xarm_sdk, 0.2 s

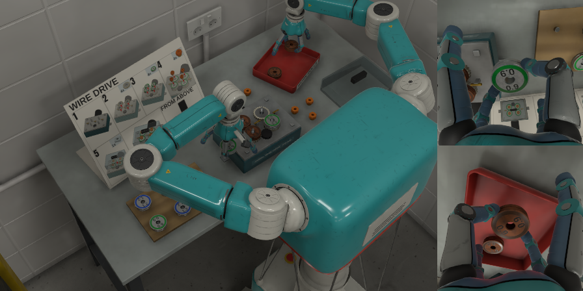R 582 -384 59, 0 0 -100, -99 15 0, 43, tips 0 -27 122, 76 0 122, 0 29 122, -76 0 122. L 349 123 142, 1 0 -100, -59 81 0, 43, tips 0 27 122, 78 0 121, 0 -29 123, -75 0 122. Base. Camera -376 769 1453, 46 -38 -80, -66 -75 -1
right.set_servo_cartesian([582.3, -384.5, 59.0, -179.8, 0.3, -98.5])
right.set_gripper_position(288)
right.move_thumb(0.0, -27.2, 122.2)
right.move_index(75.7, 0.0, 122.0)
right.move_middle(0.0, 28.9, 122.4)
right.move_ring(-75.7, 0.0, 122.0)
left.set_servo_cartesian([349.3, 122.7, 141.8, -179.9, 0.4, -144.1])
left.set_gripper_position(287)
left.move_thumb(0.0, 27.5, 122.0)
left.move_index(77.7, 0.0, 121.2)
left.move_middle(0.0, -28.5, 122.5)
left.move_ring(-75.5, 0.0, 121.8)
base.move(0.0, 0.0, 0.0)

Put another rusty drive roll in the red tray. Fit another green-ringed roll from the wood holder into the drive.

right.set_servo_cartesian([582.4, -384.5, 59.9, -179.8, 0.3, -98.5])
right.set_gripper_position(187)
right.move_thumb(0.0, 1.0, 106.7)
right.move_index(75.6, 0.0, 122.0)
right.move_middle(0.0, -10.1, 98.4)
right.move_ring(-75.6, 0.0, 122.0)
left.set_servo_cartesian([353.5, 106.6, 148.5, -179.9, 0.4, -143.6])
left.set_gripper_position(189)
left.move_thumb(0.0, -0.6, 107.0)
left.move_index(77.6, 0.0, 121.3)
left.move_middle(0.0, 12.5, 95.5)
left.move_ring(-76.0, 0.0, 122.0)
